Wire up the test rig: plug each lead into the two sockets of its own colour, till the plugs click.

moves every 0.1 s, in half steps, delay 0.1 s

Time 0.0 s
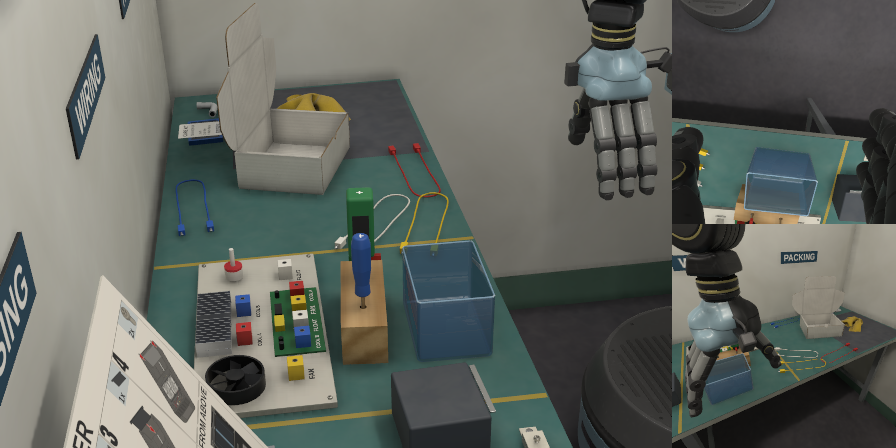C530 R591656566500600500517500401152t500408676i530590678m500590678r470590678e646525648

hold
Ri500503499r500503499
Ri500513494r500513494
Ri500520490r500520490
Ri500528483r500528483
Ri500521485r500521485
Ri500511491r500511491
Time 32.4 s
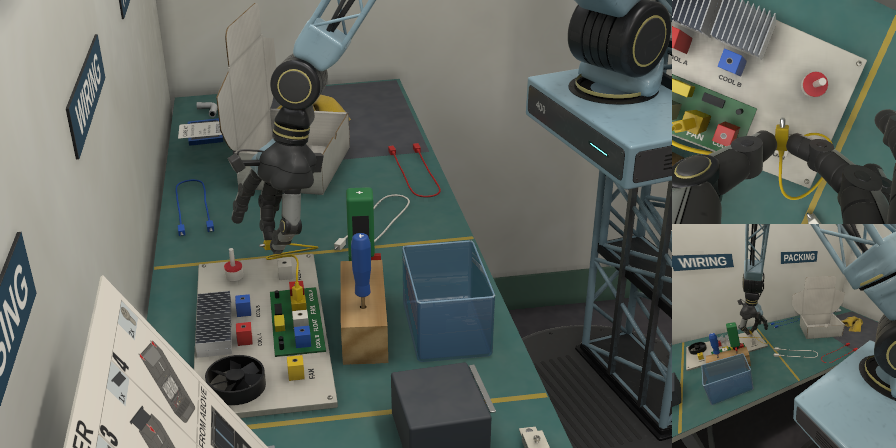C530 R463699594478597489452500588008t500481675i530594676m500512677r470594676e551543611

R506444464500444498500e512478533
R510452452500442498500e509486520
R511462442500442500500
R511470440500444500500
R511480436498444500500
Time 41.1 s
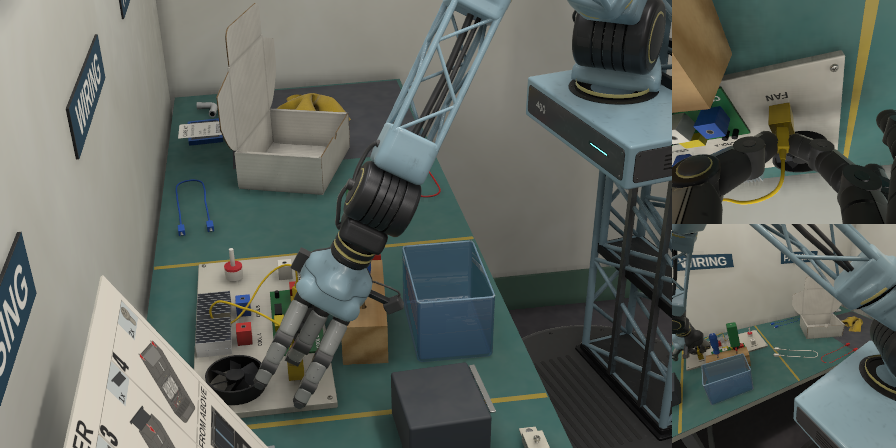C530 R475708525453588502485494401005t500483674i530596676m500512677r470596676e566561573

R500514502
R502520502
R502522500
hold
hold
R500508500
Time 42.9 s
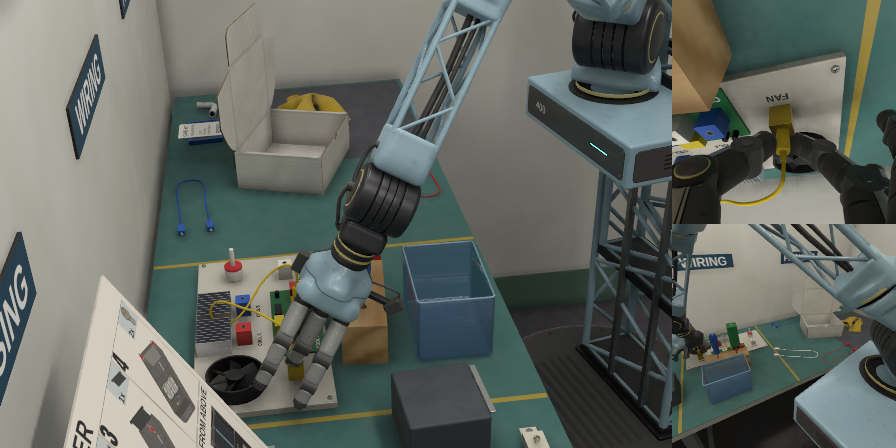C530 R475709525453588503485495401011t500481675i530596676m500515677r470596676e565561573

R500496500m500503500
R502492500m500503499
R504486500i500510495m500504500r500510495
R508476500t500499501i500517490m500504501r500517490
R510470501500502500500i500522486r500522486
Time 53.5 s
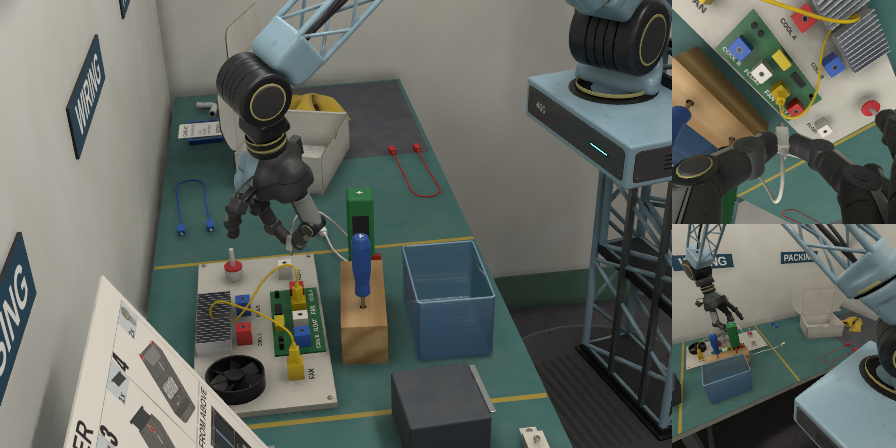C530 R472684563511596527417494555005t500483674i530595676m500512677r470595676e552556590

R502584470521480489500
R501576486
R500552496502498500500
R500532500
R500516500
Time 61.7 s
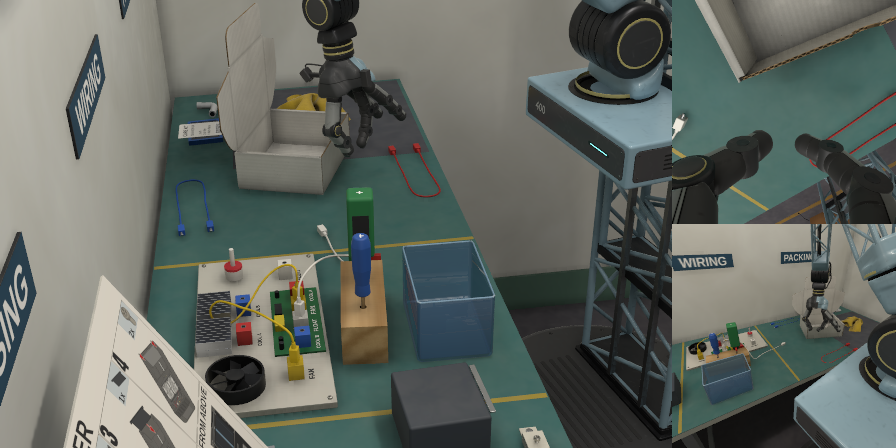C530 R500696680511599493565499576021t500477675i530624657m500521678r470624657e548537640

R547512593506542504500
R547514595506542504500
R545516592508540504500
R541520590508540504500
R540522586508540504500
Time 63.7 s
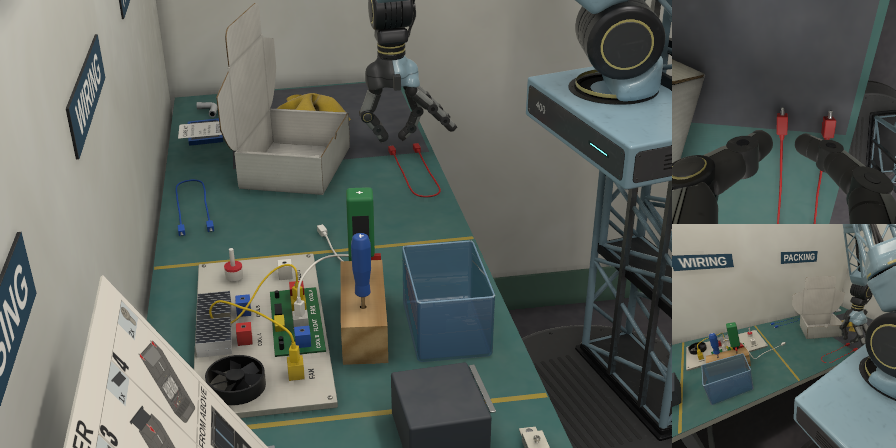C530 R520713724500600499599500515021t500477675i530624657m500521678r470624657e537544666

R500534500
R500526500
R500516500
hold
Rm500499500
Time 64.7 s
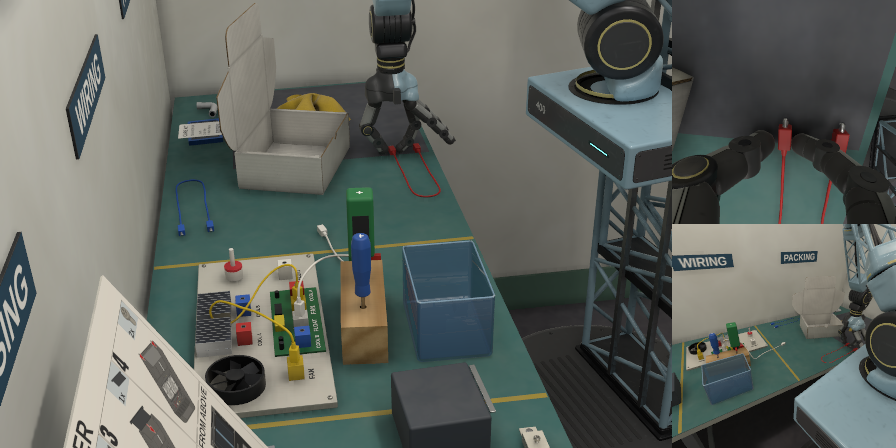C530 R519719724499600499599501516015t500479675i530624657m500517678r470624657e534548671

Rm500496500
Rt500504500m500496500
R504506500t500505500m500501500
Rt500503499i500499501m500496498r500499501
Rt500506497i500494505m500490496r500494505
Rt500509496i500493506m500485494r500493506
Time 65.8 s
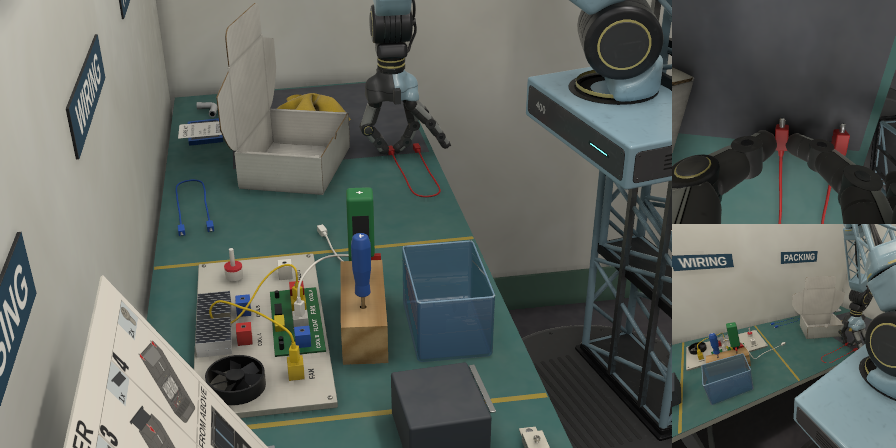C530 R519720724499600499599501516008t500481675i530612667m500512677r470612667e534548672

Ri500492505r500492505
Ri500492505r500492505
Ri500492505r500492505
hold
hold
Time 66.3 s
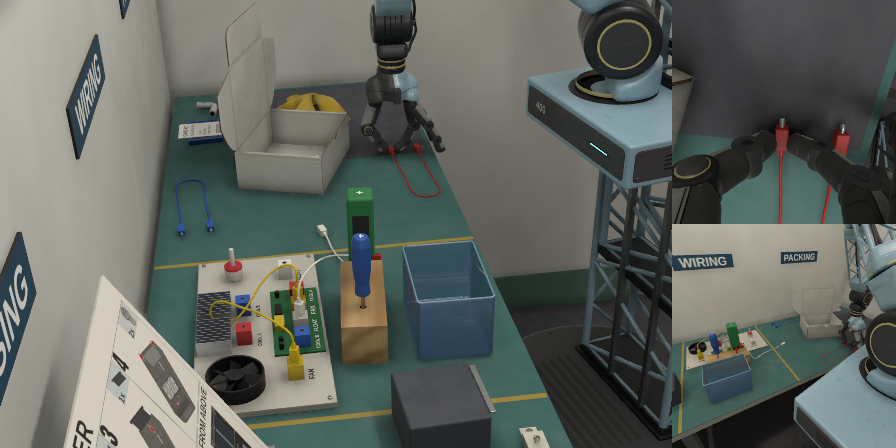C530 R519720724498600499599502516008t500481675i530601674m500512677r470601674e534548672

R502494498502496498500
R502476496502492498500
R497444488502484498500
R491420478504478500500
R482414461504474500500
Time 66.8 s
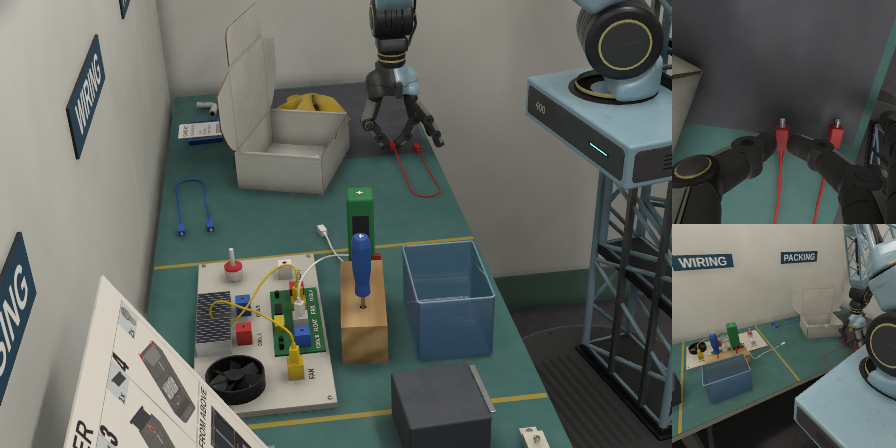C530 R519714723499600500597501522008t500481675i530598676m500512677r470598676e538545667

R477422445504472500500
R468436428504472500500
R464450414504472502500
R461466406504472502500
R457478402504470502500
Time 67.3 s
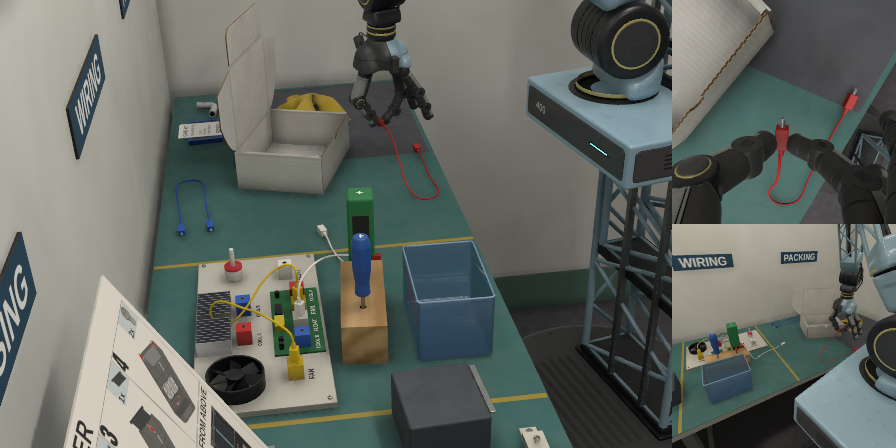C530 R512695707497600504589501546008t500481675i530598676m500512677r470598676e554532648

R457488402504470502500
R457494402504472502500
R457498402504472504500
R457500400502472504500
R459500400502472504500
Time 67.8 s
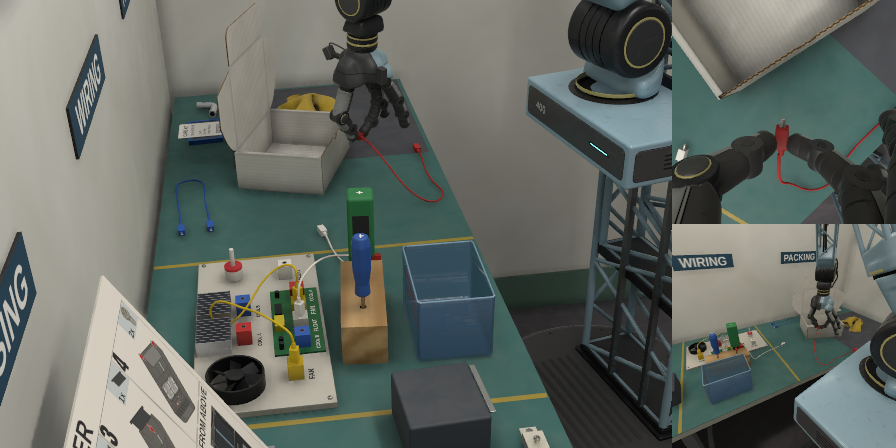C530 R500691681493599507573500568008t500481675i530598676m500512677r470598676e560530634

R459500402502472504500
R457500402502470504500
R457498402502470504500
R457500402502472504500
R457500400500472506500
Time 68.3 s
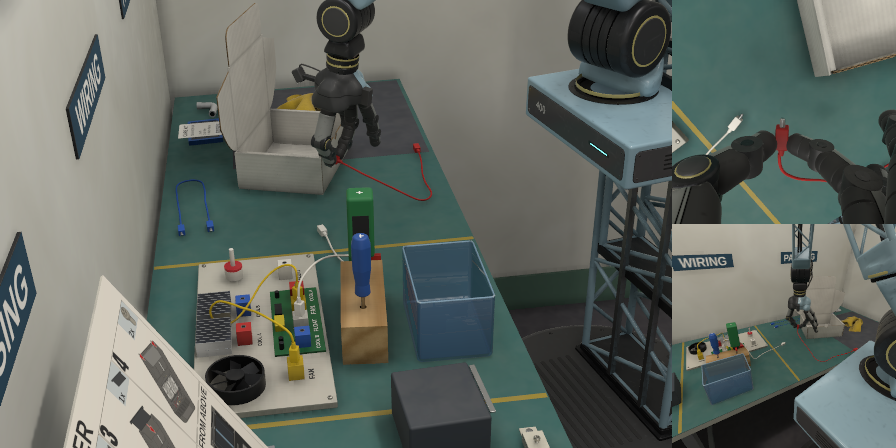C530 R488691654488599507552500585008t500481675i530598676m500512677r470598676e563532622

R459500402500472506500
R459500404500472504500
R457502402502472504500
R457506402500470506500
R459508404500470506500
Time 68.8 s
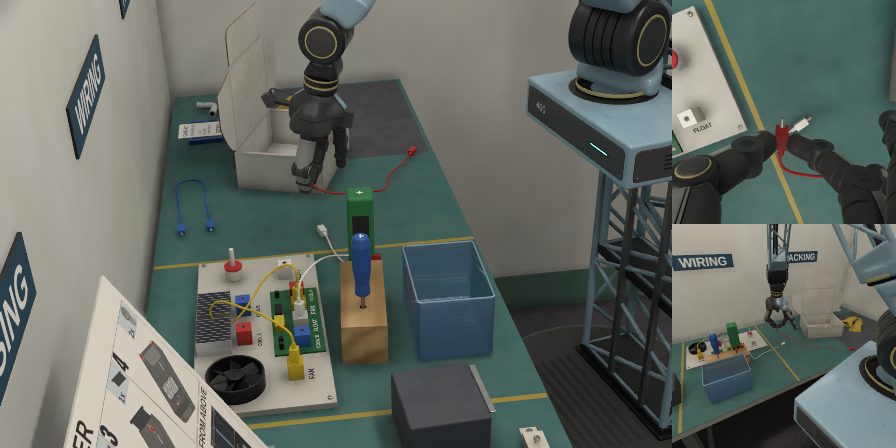C530 R476692627483598505528500596008t500481675i530598676m500512677r470598676e563536612

R459514406500472506500
R461526406500472506500
R464536414498472506500
R471546436498476504500
R480550459498480504500
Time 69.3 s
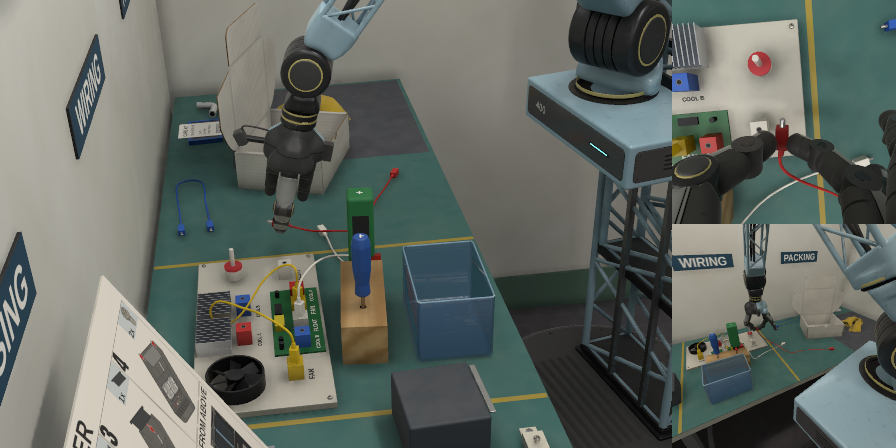C530 R465697602478597501501500600008t500481675i530598676m500512677r470598676e557543604

R489542477498486504500
R496528492498492504500
R500514500
hold
hold
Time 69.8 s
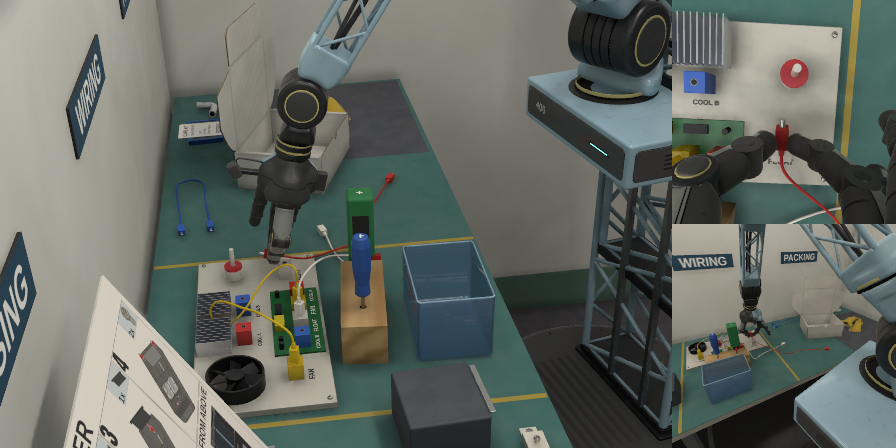C530 R462707596475597497490500599008t500481675i530598676m500512677r470598676e550548604

hold
R504504498
R506508496500500498500
R504510498
R500512500
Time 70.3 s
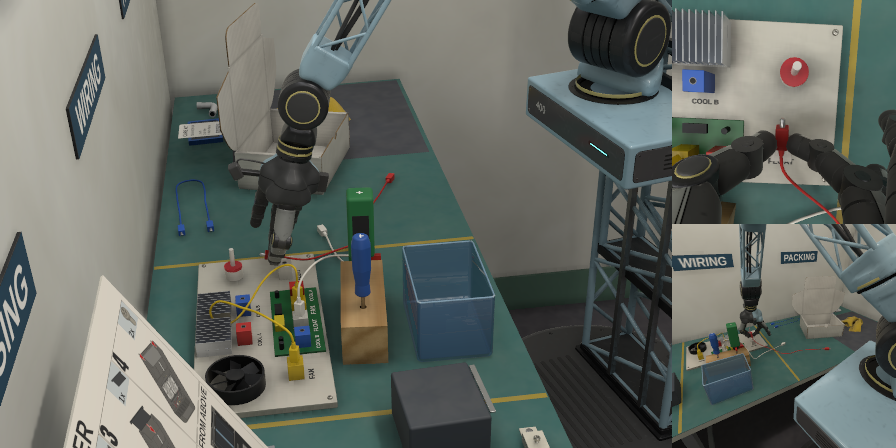C530 R463707595476597497490500599008t500481675i530598676m500512677r470598676e549548604

R498514500
R496512500500500502500
R496512500500500506500
R496514502499500512500
R496512502497500518500
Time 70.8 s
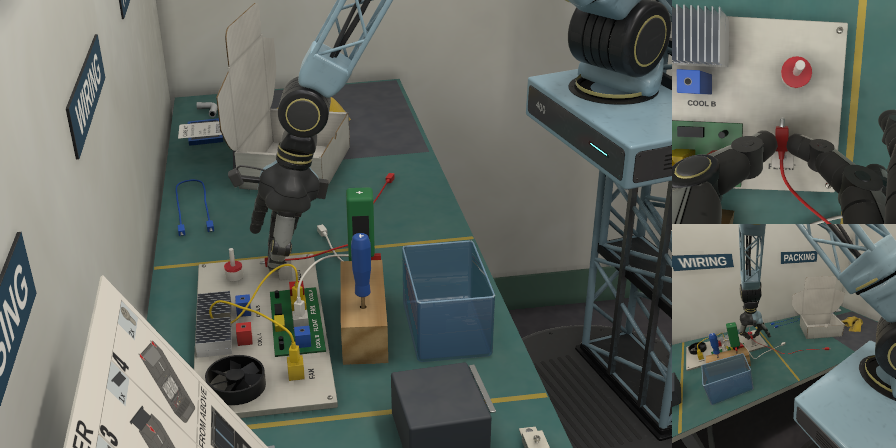C530 R462710595474597497490500599008t500481675i530598676m500512677r470598676e548550604

R498512500497500520500
R500516500497500518500
R502516500499500516500
R502510500499500510500
hold
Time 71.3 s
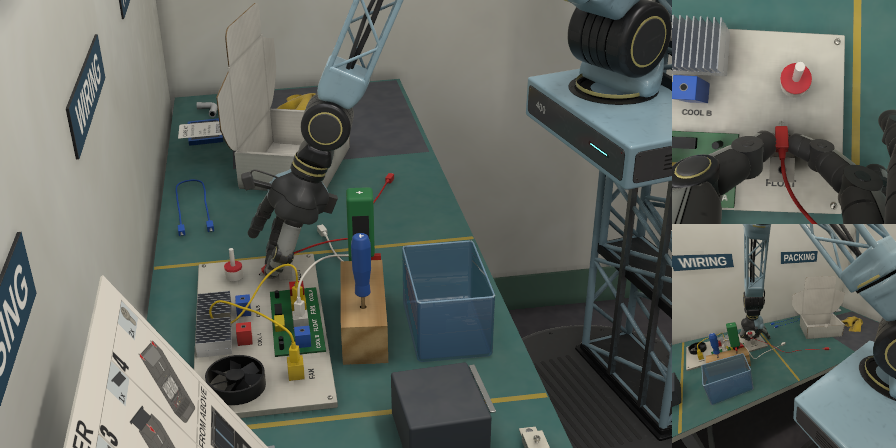C530 R461714595458591496490500599008t500481675i530598676m500512677r470598676e544550608

hold
hold
hold
hold
R496488500t500518492i500503498m500475487r500503498
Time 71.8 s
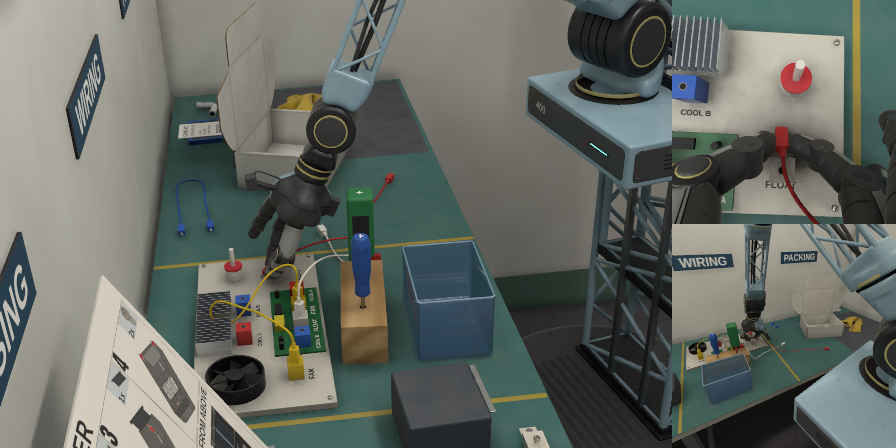C530 R461714595458591495490500599008t500481675i530598676m500512677r470598676e544550609

R490478499t500530484i500504497m500458473r500504497
R490474499500494496500t500537478i500502498m500449462r500502498
R494478500503486488500i500498501r500498501
R498472498507476478500t500535479i500495502r500495502
R500462492510466470500m500449462
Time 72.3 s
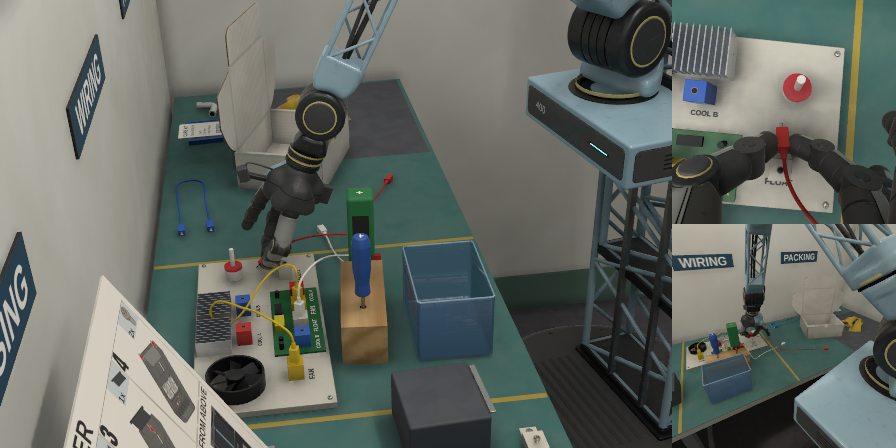C530 R460709595464593494483500598005t500484674i530599674m500512677r470599674e546548610

R505458484514458467500t500534480
R509460478518454465500
R514468467522454465500
R518476461524454467500
R522486457528456469500
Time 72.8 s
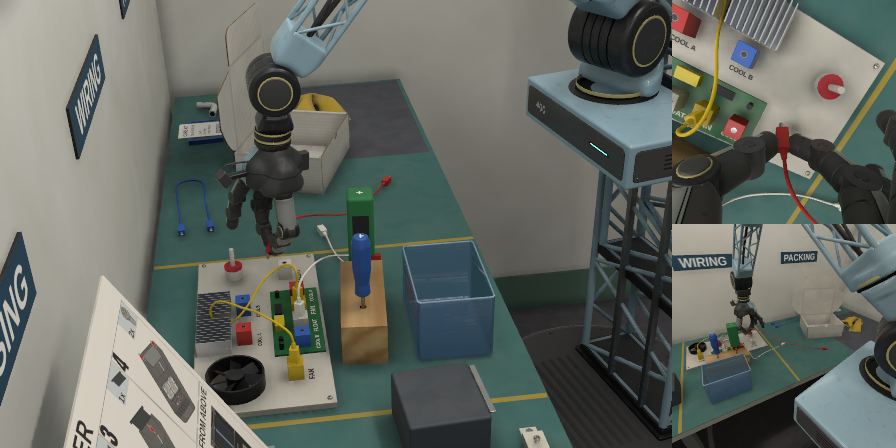C530 R463699589495600501445497584005t500484674i530595676m500512677r470595676e547548607

R526492455529456471500
R526504453531456474500
R524514455533456478500
R520522465531462482500
R513526477525470487500
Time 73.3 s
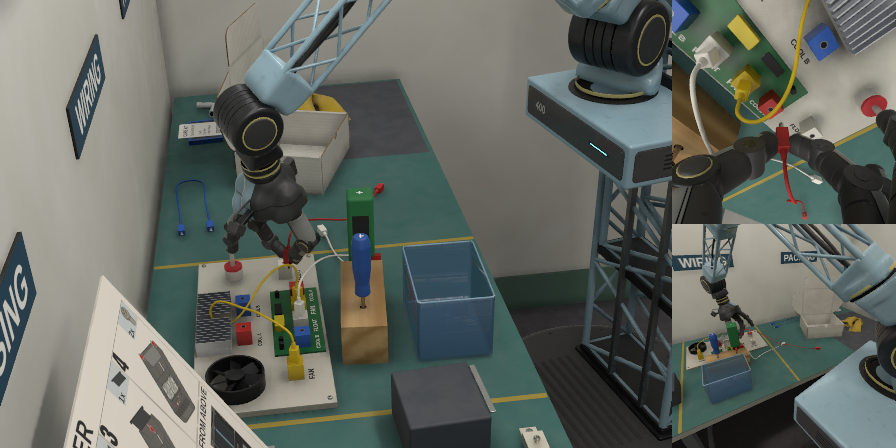C530 R470699578512595530416494554005t500484674i530595676m500512677r470595676e546560591

R506522490516480493500
R502514496510488497500
R500506498506494498500
R500502500
hold
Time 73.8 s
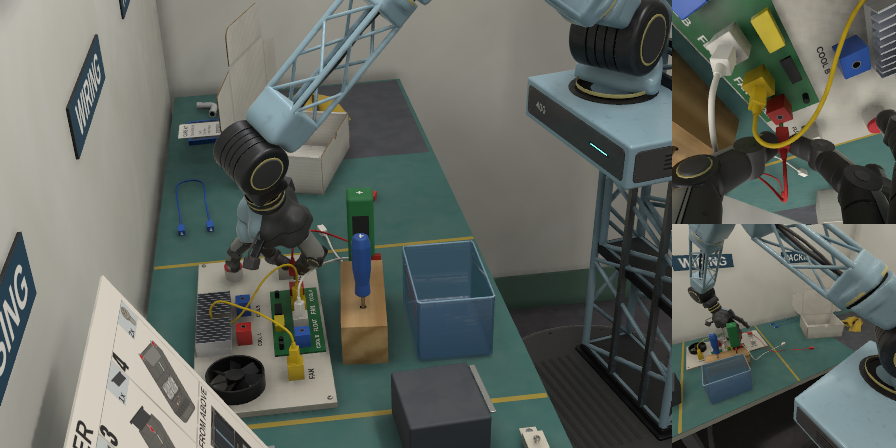C530 R471703576512590543409493541005t500484674i530595676m500512677r470595676e545569582

hold
hold
R500502498504500500500
R502504496508500500500
R502506496508500500500
R502506498506500502500e498510492
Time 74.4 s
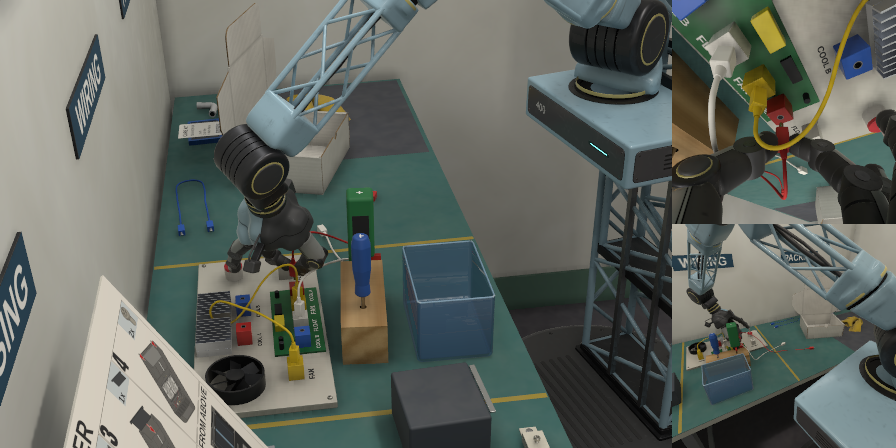C530 R471704576512588545409492541005t500484674i530595676m500512677r470595676e545570581

R502506500
R500508500502500500500
R500508500
R500508502
R500506502
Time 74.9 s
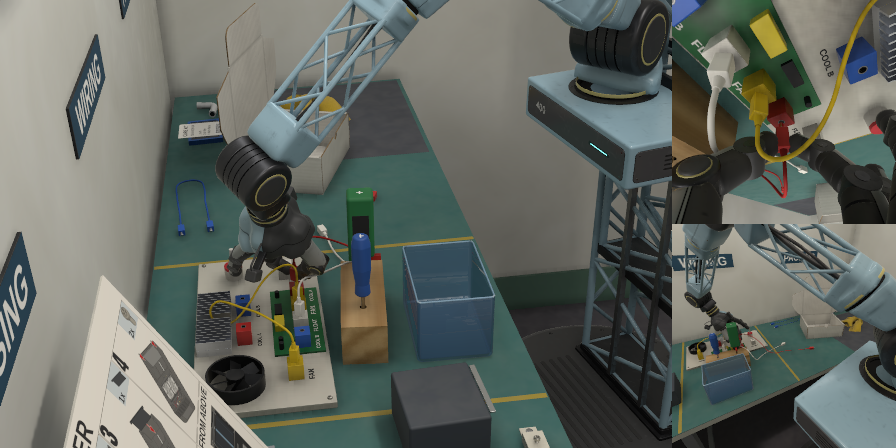C530 R471706576512587548409490540005t500484674i530595676m500512677r470595676e545573579

R500506502
R502506504
R504504506
R502506504
R500508500
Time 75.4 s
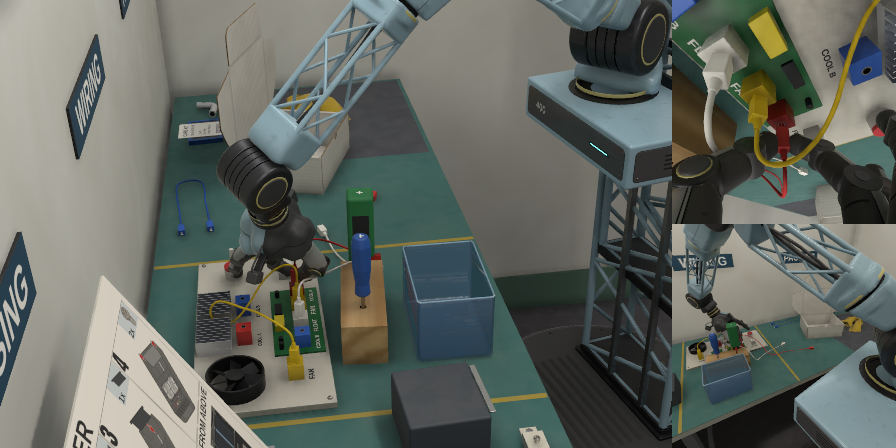C530 R472707576512587548409490540005t500484674i530595676m500512677r470595676e545573579

R500510500
R500512500
R500514500
R500516500
hold
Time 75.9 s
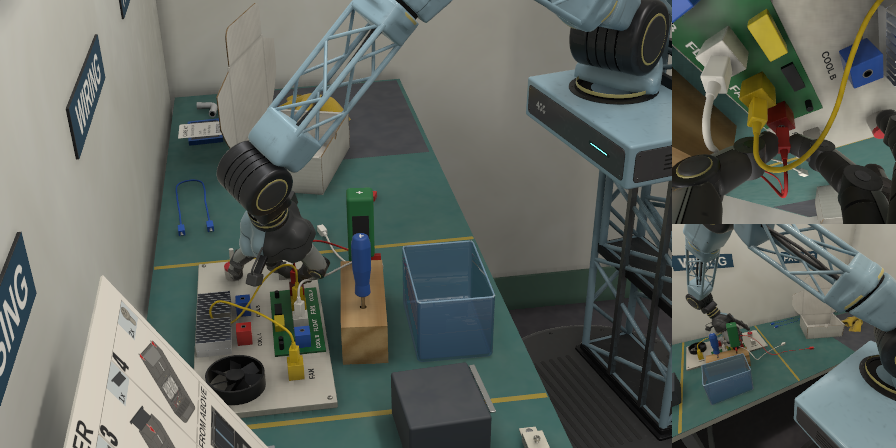C530 R471708576512587548409490540005t500484674i530595676m500513677r470595676e544574579

hold
hold
hold
R500514500
R500520500
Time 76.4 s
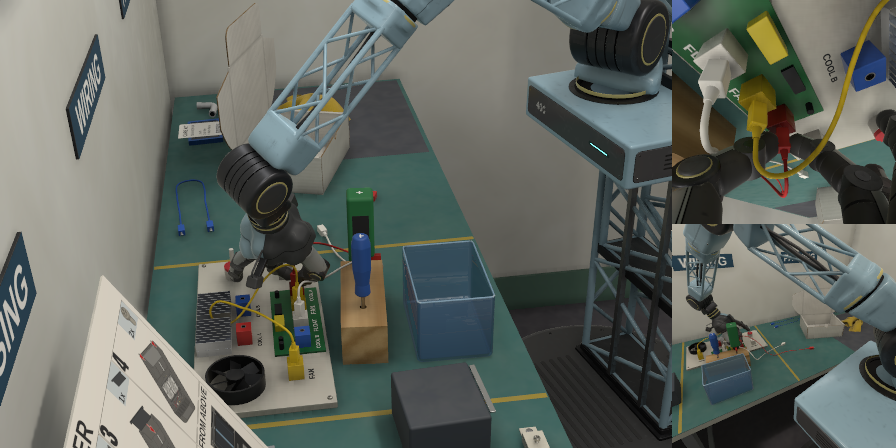C530 R471709576512587548409490540005t500484673i530595676m500513677r470595676e544574579

R500522500
hold
R500520500
hold
R500518500
R500508500
R500496500
R500496500
